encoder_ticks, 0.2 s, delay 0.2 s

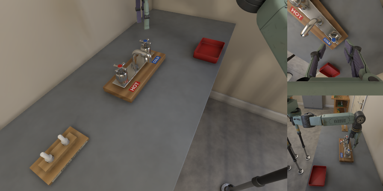R joints 48 113 -95 53 -69 100 -47, 830 -218 961, 1 -1 -100, 80 -60 1, 56. Torso joints 573. Base. Camera 445 286 1243, 40 -50 -77, -80 -60 -3
2592,3338,967,2652,1268,3182,1510,56,573,0,0,2048

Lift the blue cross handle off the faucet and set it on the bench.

2619,3301,955,2718,1251,3128,1539,56,573,0,0,2048
